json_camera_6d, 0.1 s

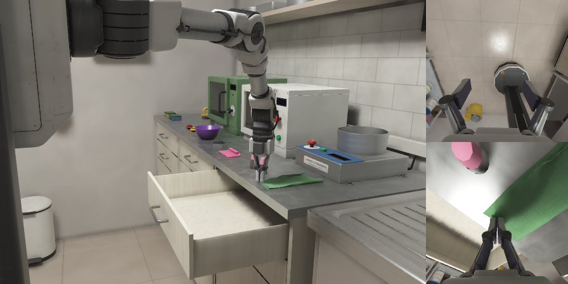R 157 117 1189, -1 97 22, 91 10 -40, 0. L -800 -1 947, -1 98 22, 94 -7 35, 96. Camera 1276, 1 -98 -22
{"right": {"position": [0.157, 0.117, 1.189], "rotation": [0.412, -0.199, 0.889, 0.911, 0.104, -0.399], "gripper": 0.000}, "left": {"position": [-0.800, -0.001, 0.947], "rotation": [-0.354, -0.208, 0.912, 0.935, -0.070, 0.347], "gripper": 0.096}}

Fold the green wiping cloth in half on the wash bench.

{"right": {"position": [0.158, 0.101, 1.188], "rotation": [0.413, -0.199, 0.889, 0.910, 0.104, -0.400], "gripper": 0.000}, "left": {"position": [-0.800, -0.001, 0.948], "rotation": [-0.354, -0.209, 0.912, 0.935, -0.071, 0.347], "gripper": 0.096}}
